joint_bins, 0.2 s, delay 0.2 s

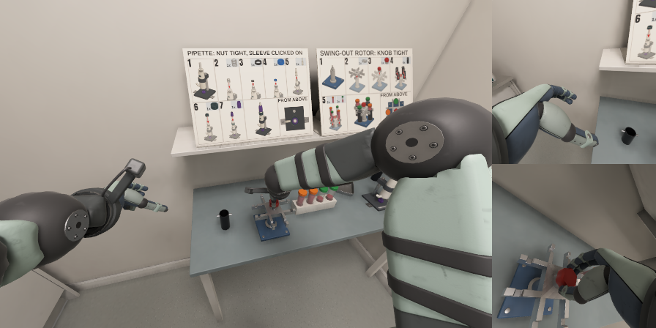R joints 148 6 22 113 40 -4 26, 524 -207 147, -1 0 -100, 86 -51 -1, 27, tips 11 19 104, 21 59 105, 5 58 105, -8 34 53. L joints 161 38 73 135 78 -7 61, 426 133 341, 43 -48 -77, -74 -67 0, 72, tips 12 3 105, 20 -81 105, 5 -81 105, -8 -34 56. Torso joints 640. Base. Head -12 35. Camera 140 -17 610, 80 -17 -58, -21 -98 0

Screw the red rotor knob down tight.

124 122 129 120 136 117 141 39 128 128 128 128 128 128 128 128 128 128 128 128 128 128 128 128 128 128 128 227 128 128 128 128 128 128 128 128 128 128 128 128 128 128 128 128 128 128
